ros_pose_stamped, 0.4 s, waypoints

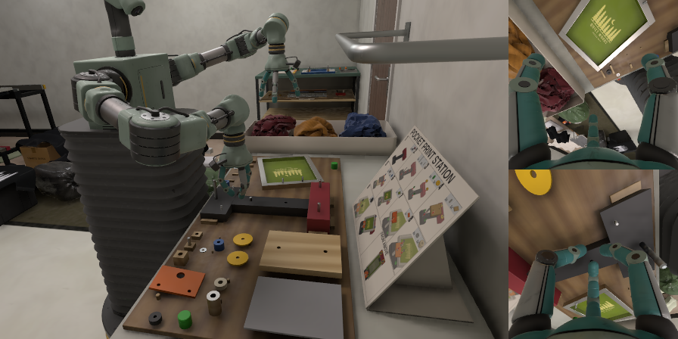R 415 -168 95, 0 0 -100, -59 81 0, 24, tips 0 -20 146, 17 10 147, -18 10 147. L 479 245 300, 0 0 -100, 0 -100 0, 142, tips 0 82 147, 71 -41 147, -71 -41 147. Base. Camera 656 -984 521, -21 90 -39, 98 20 -6
right_pose: {position: {x: 0.4147, y: -0.1679, z: 0.0947}, orientation: {x: -0.308, y: 0.951, z: -0.001, w: 0.002}}
right_gripper: {position: 0.0245}
right_thumb: {thumb_x: 0.0000, thumb_y: -0.0204, thumb_z: 0.1462}
right_index: {index_x: 0.0174, index_y: 0.0097, index_z: 0.1465}
right_middle: {middle_x: -0.0176, middle_y: 0.0104, middle_z: 0.1466}
left_pose: {position: {x: 0.4786, y: 0.2447, z: 0.3003}, orientation: {x: 1.000, y: 0.000, z: -0.001, w: 0.001}}
left_gripper: {position: 0.1421}
left_thumb: {thumb_x: 0.0000, thumb_y: 0.0820, thumb_z: 0.1466}
left_index: {index_x: 0.0711, index_y: -0.0410, index_z: 0.1465}
left_middle: {middle_x: -0.0711, middle_y: -0.0411, middle_z: 0.1465}
base: {forward: 0.0000, left: 0.0000, turn_left: 0.000}

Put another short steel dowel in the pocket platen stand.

right_pose: {position: {x: 0.3322, y: -0.3232, z: 0.0866}, orientation: {x: -0.305, y: 0.952, z: 0.000, w: 0.002}}
right_gripper: {position: 0.0246}
right_thumb: {thumb_x: 0.0000, thumb_y: -0.0200, thumb_z: 0.1462}
right_index: {index_x: 0.0167, index_y: 0.0099, index_z: 0.1465}
right_middle: {middle_x: -0.0168, middle_y: 0.0098, middle_z: 0.1465}
left_pose: {position: {x: 0.4783, y: 0.2437, z: 0.3006}, orientation: {x: 1.000, y: 0.000, z: 0.000, w: 0.000}}
base: {forward: -0.0001, left: 0.0000, turn_left: 0.000}
